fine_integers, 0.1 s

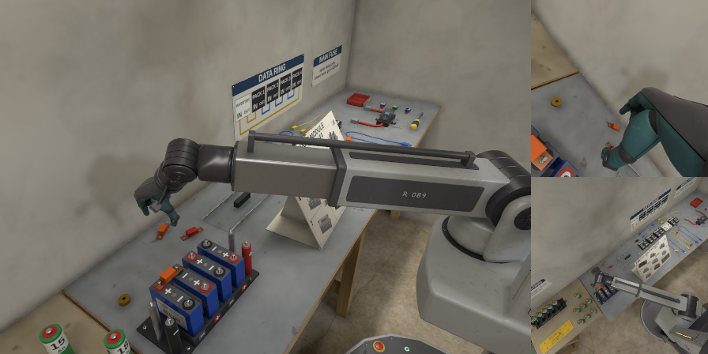R 711 350 219, 5 -17 -98, 99 14 3, 41, tips 15 6 122, 15 88 122, 6 36 87, -9 32 78, -18 32 70. Base. Camera 138 752 762, 46 -70 -55, -84 -55 0
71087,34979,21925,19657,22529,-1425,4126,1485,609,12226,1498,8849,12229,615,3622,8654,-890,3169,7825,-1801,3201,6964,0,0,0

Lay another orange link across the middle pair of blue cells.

75302,31389,21747,18113,22704,-2096,2929,1485,1409,12226,1498,7749,12329,573,3599,8678,-891,3154,7766,-1785,3224,7035,-5,3,3
